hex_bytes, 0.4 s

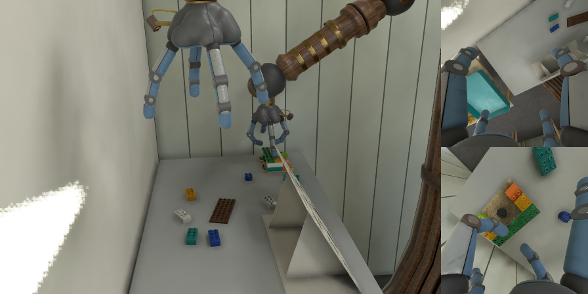R 172 671 1710, 0 100 0, -100 0 -6, 42, tips 0 -31 163, 145 0 159, 0 31 163, -141 0 162. L -34 218 783, 0 100 0, -29 0 96, 195, tips 0 110 179, 110 0 179, 0 -110 179, -110 0 179. Camera 769, -2 37 93, 100 5 0

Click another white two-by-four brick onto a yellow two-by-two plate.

7EF7FF773800800800C848008008008008008008008008007ED8007FA800800800800800800000800800800800800800800800800800800800
